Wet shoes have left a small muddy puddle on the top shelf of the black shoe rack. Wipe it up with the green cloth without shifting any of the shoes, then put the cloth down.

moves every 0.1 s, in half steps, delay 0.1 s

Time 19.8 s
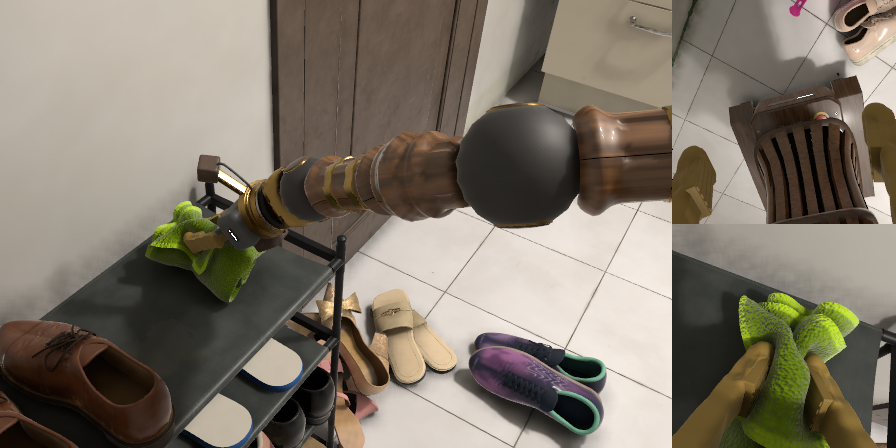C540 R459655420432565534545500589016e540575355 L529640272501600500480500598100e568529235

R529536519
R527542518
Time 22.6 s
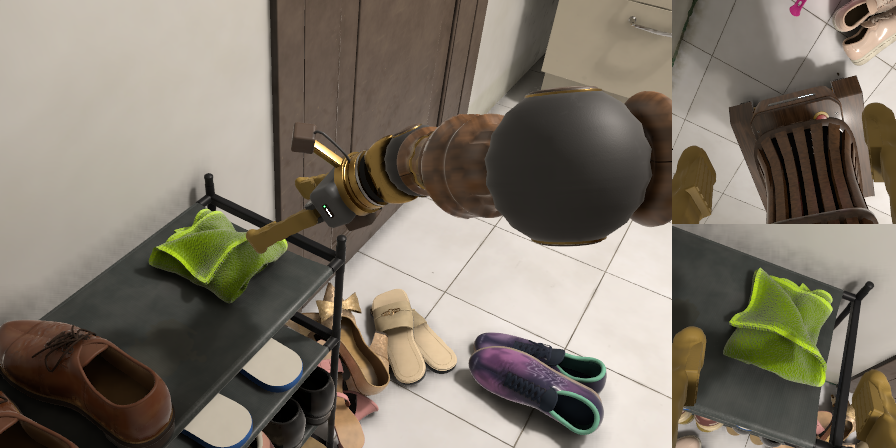C540 R487637411431564535545500589100e539558332 L529640272501600500480500598100e568529235

hold
hold
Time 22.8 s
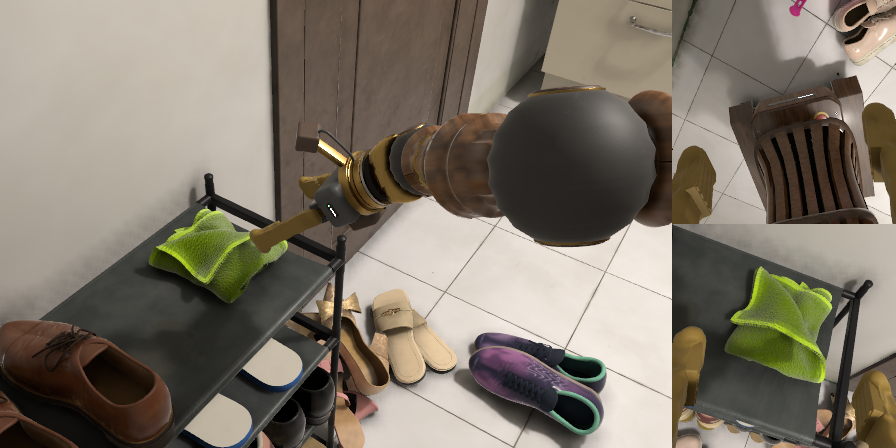C540 R487637411431564535545500589100e539558332 L529640272501600500480500598100e568529235

hold
hold
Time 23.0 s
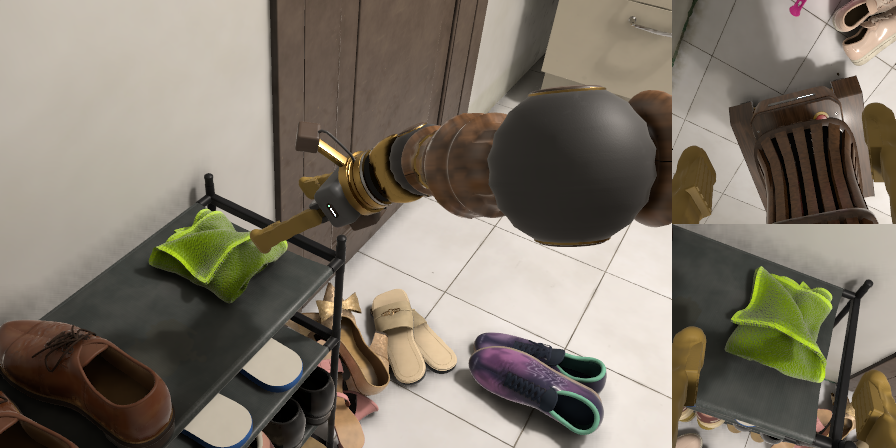C540 R487637411432564535545500589100e539558332 L529640272501600500480500598100e568529235

hold
hold
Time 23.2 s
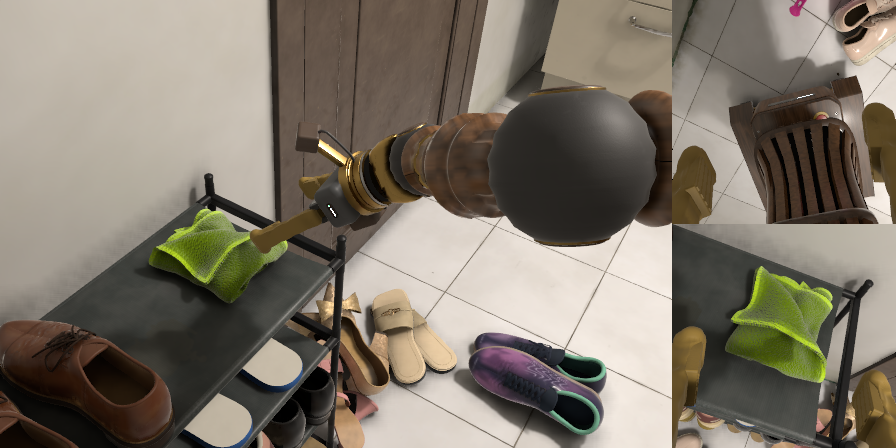C540 R487637411432564535545500589100e539558332 L529640272501600500480500598100e568529235

hold
hold
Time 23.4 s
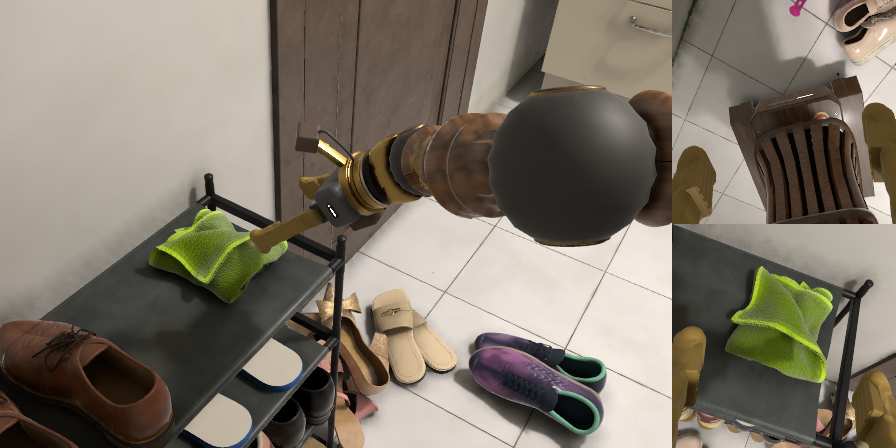C540 R487637411432564535545500589100e539558332 L529640272501600500480500598100e568528235

hold
hold
